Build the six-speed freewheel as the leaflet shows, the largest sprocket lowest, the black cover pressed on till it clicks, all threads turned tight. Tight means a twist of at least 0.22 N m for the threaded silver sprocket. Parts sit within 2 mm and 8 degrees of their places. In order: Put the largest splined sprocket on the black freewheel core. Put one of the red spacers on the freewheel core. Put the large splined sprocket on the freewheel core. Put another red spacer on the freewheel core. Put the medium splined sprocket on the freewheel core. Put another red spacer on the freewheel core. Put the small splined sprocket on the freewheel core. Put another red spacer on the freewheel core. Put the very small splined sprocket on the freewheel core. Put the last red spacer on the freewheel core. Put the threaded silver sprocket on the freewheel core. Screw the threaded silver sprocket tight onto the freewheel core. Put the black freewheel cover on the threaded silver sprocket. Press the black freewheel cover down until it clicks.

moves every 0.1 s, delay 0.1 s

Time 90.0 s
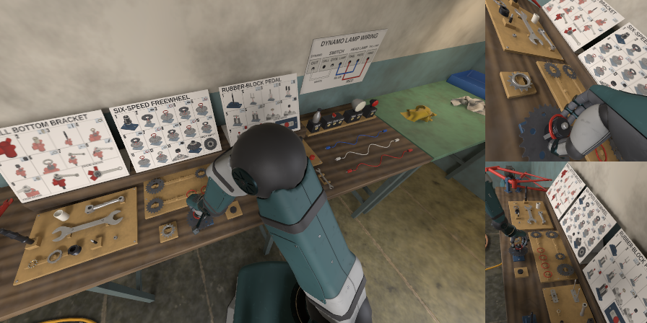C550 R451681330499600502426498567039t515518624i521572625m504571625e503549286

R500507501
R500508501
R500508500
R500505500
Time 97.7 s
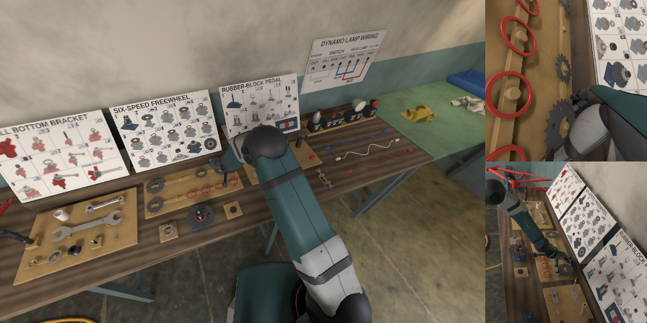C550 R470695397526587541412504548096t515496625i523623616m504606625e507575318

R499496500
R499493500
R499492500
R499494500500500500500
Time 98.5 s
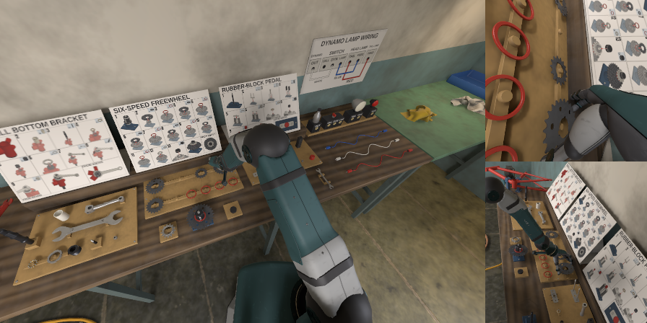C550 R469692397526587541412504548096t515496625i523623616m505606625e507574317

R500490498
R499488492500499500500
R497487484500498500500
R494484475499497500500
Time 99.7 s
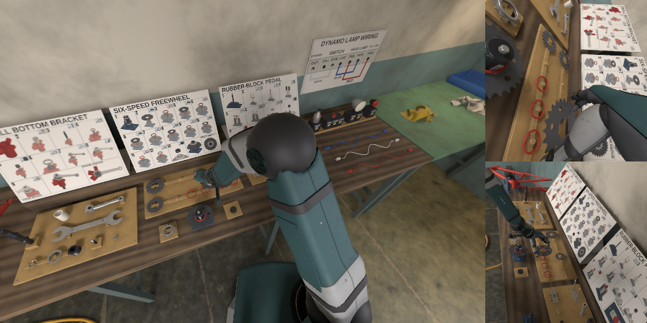C550 R460673361519588544405504532096t515496625i523623616m505606625e509551294

R487502450499491500500
R488503451499491500500
R488503454499491500500
R490502462499493500500
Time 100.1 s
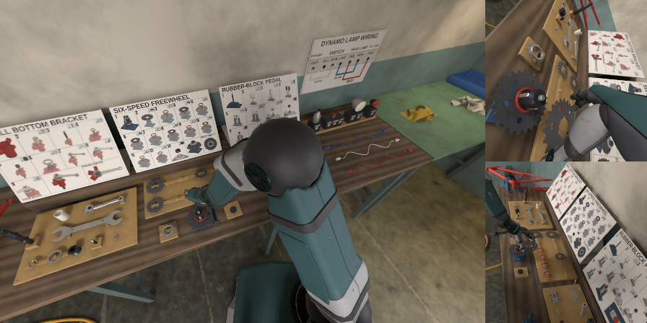C550 R455674340513589545402504520096t515496625i523623616m505606625e507547286

R492501470499494500500
R494501478499496499500
R496501484499497500500
R497501491
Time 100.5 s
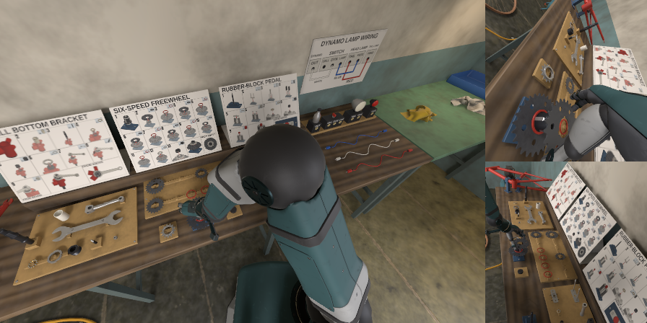C550 R452675328510589545401505512096t515496625i523623616m505606625e506545280

hold
hold
hold
R500504499
R499508499
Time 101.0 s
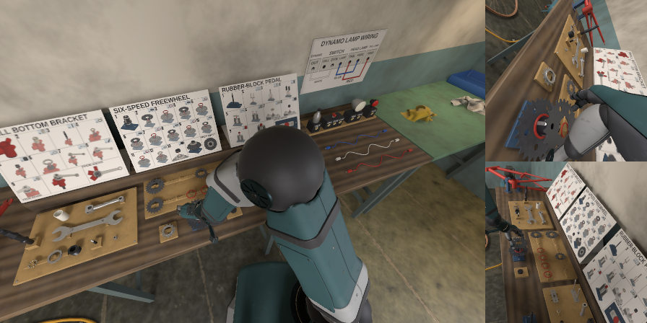C550 R452675327509589544401505511096t515496625i523623616m505606625e506545280

R499508500499500500500
R500506500
R501505500
R500504500500500500500
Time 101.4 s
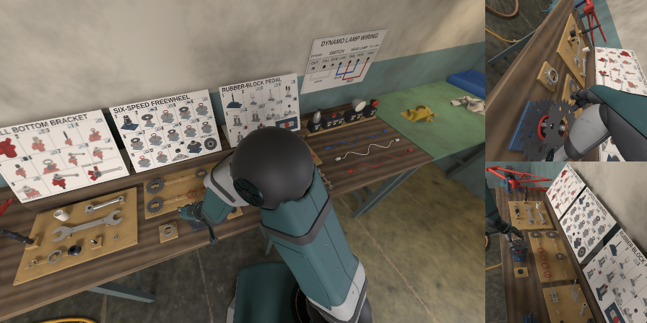C550 R451678327510589544401505511096t515496625i523623616m505606625e503547282

hold
R500501499
R501502499
R501503500
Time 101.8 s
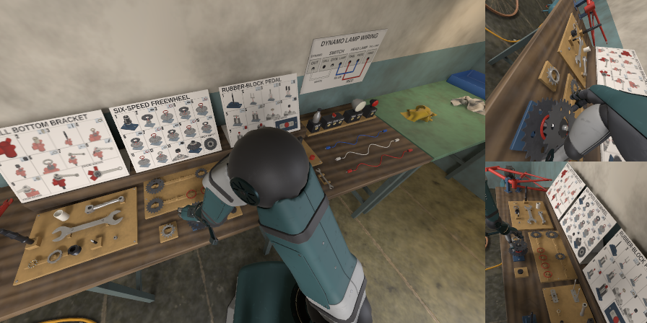C550 R451679327510589544401505511096t515496625i523623616m505606625e502548283

R500503500
R500504500
R500503500
hold
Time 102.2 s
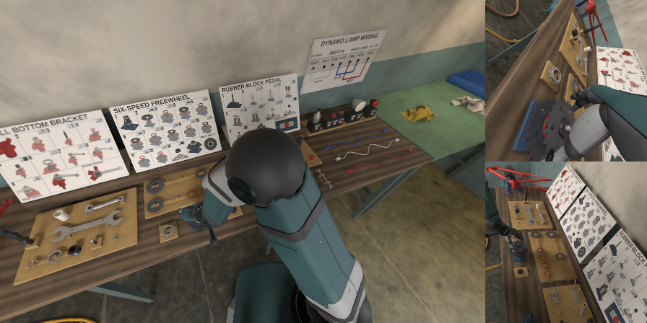C550 R451681327510589544401505511096t515496625i523623616m505606625e501549283

hold
Rt500499500m500510499
Rt500499500m500515496
Rt500501500m500516495
Rt500501500m500508497
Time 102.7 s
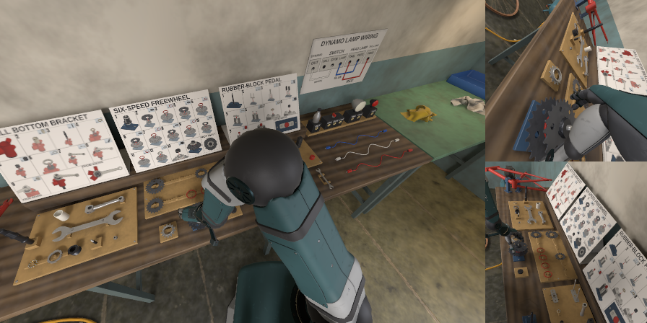C550 R451681327510589544401505511096t515494624i523623616m505617623e501549283

Rm500500501
Rm500497502
Rm500496502
hold
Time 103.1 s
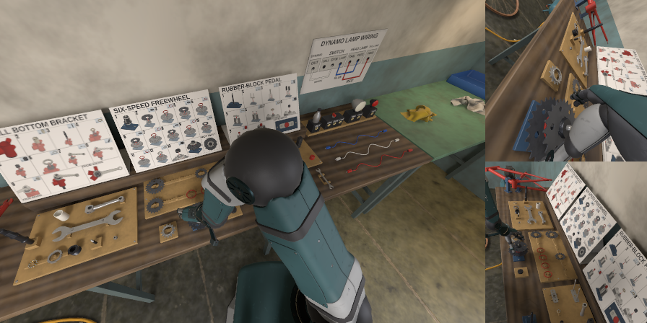C550 R451681327510589544401505511096t515494624i523623616m505620623e501549283

hold
R503500499i500501499
R505500499499501500500
R504500502496506501500
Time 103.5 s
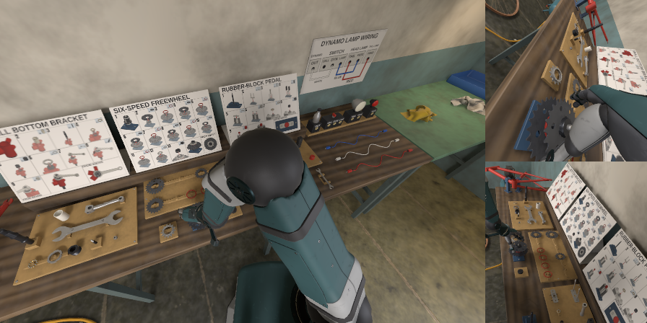C550 R452681327510589544401505512096t515495624i523622616m505618623e501549283

R502499506493510503500
R502499508491513503500
R503499508491514504500i500503498m500501500
R503499507492513505500
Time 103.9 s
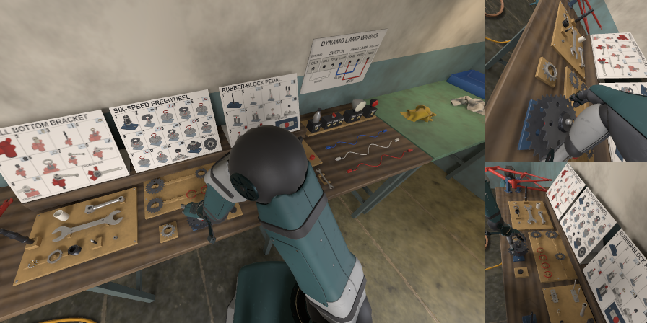C550 R453681329512594532404503526096t515495624i523620617m505618623e503549284

R503499506492513505500
R503500506492513505500
R503500507493514505500
R503499507493514506500
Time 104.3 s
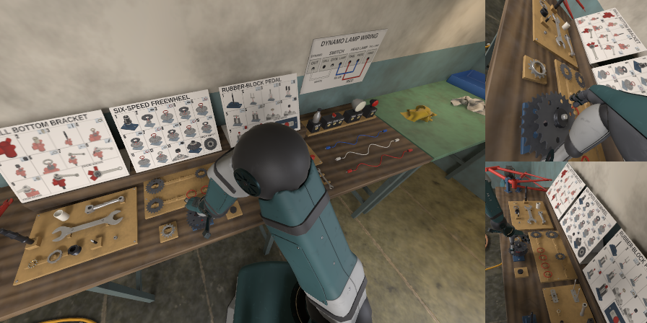C550 R454681331510598519411501545096t515495624i523620617m505619623e504549286

R503499507494513506500
R503499506494513506500
R502500505494513506500
R498500504
